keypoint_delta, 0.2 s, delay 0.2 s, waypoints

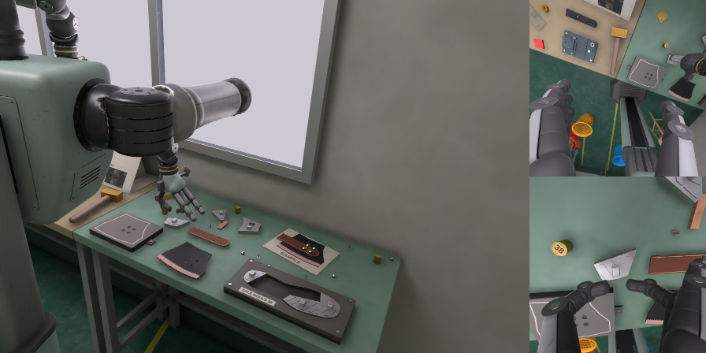R -259 644 1054, 9 100 -4, 91 -10 -40, 21, tips 0 -20 129, 23 100 131, 0 19 131, -23 96 135. L -554 307 1068, 0 100 0, 98 0 -19, 126, tips 0 76 145, 23 -74 147, 0 -74 147, -23 -74 147. Base. Camera 701, 3 42 91, 100 -8 0

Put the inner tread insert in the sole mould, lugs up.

R500510500505500499497501502t500500500i500503497m500499500r500505496 L500500500 B500500500
